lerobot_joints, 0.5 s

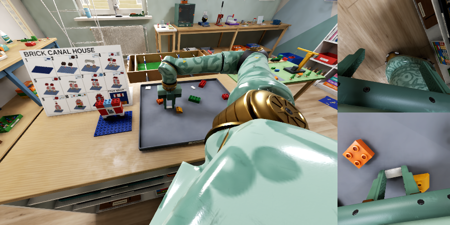R joints 126 90 -120 117 -124 98 48, 408 -446 817, 0 0 -100, -77 -63 0, 31. L joints 30 44 -39 121 86 -123 92, 396 240 666, 0 0 -100, 0 -100 0, 110. Torso joints 196. Base. Head -58 46. Camera 175 -68 1229, 37 -59 -72, -85 -53 0
{"right_j1.pos": 125.7, "right_j2.pos": 90.1, "right_j3.pos": -119.7, "right_j4.pos": 117.5, "right_j5.pos": -124.1, "right_j6.pos": 98.3, "right_j7.pos": 48.4, "right_grip.pos": 28, "left_j1.pos": 29.6, "left_j2.pos": 44.1, "left_j3.pos": -39.5, "left_j4.pos": 121.3, "left_j5.pos": 86.3, "left_j6.pos": -123.2, "left_j7.pos": 92.4, "left_grip.pos": 100, "t1.pos": 196.0, "forward.pos": 0.0, "left.pos": 0.0, "turn_left.pos": 0.0, "pan.pos": -58.0, "tilt.pos": 46.0}

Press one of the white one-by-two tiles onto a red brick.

{"right_j1.pos": 127.9, "right_j2.pos": 82.7, "right_j3.pos": -116.8, "right_j4.pos": 116.2, "right_j5.pos": -121.0, "right_j6.pos": 102.4, "right_j7.pos": 37.6, "right_grip.pos": 18, "left_j1.pos": 29.6, "left_j2.pos": 44.0, "left_j3.pos": -39.5, "left_j4.pos": 121.1, "left_j5.pos": 86.2, "left_j6.pos": -123.2, "left_j7.pos": 92.3, "left_grip.pos": 100, "t1.pos": 196.6, "forward.pos": 0.0, "left.pos": 0.0, "turn_left.pos": 0.0, "pan.pos": -58.0, "tilt.pos": 46.0}
